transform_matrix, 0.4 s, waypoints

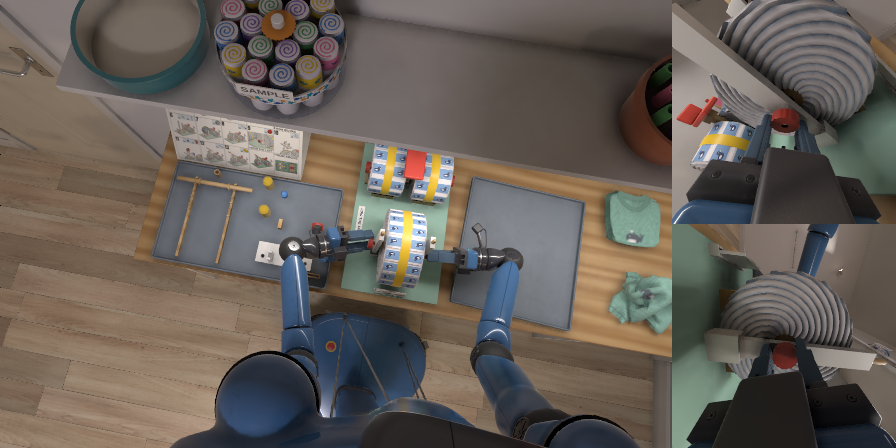R 432 -87 125, -12 99 -4, -29 0 96, 34. L 444 97 120, 35 -91 -23, -58 -2 -81, 35. Base. Camera 208 147 1312, 22 4 -98, 19 -98 0
right matrix: -0.950 -0.290 -0.115 0.432 -0.120 0.001 0.993 -0.087 -0.287 0.957 -0.035 0.125; gripper: 0.034
left matrix: -0.734 -0.583 0.349 0.444 -0.419 -0.016 -0.908 0.097 0.534 -0.813 -0.233 0.120; gripper: 0.035
base: 0.000 0.000 0.000

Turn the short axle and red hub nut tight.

right matrix: -0.983 0.138 -0.119 0.432 -0.120 0.001 0.993 -0.087 0.137 0.990 0.016 0.128; gripper: 0.028
left matrix: -0.810 -0.452 0.374 0.444 -0.417 -0.005 -0.909 0.097 0.413 -0.892 -0.184 0.121; gripper: 0.029
